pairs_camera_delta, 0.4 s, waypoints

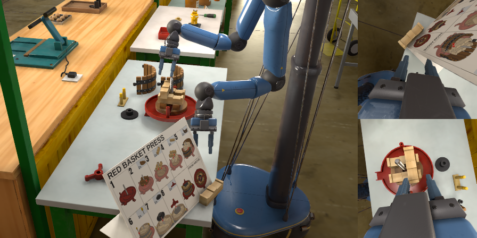R -62 -219 1857, -19 98 -1, -98 -19 6, 46. L 91 119 1472, -3 100 -2, -100 -3 -1, 45. Base. Camera 1761, 3 -85 -53

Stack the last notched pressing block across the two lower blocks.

R: position x=-35 y=-31 z=+75 rotation rx=+15.2 ry=-9.0 rz=+21.2 | L: position x=-3 y=-49 z=+7 rotation rx=-4.6 ry=+4.8 rz=+1.2 | base forward=+0 left=+0 turn_left=+0.0
